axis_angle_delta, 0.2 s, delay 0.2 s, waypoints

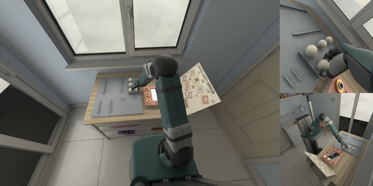R 622 136 817, 0 0 -100, 98 21 0, 34, tips 15 20 125, 24 69 126, 6 70 125. Base. Head -5 52. Camera 15 166 1528, 61 -6 -79, -9 -100 0

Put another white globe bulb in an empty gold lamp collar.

position: 0.0 0.0 0.8; rotation: -0.47 -0.65 -0.59 0.2; gripper: 1.9; thumb: 0.2 1.6 -0.4; index: -0.1 -0.8 -0.2; middle: 0.0 -0.6 -0.2
base: 0.0 0.0 0.0
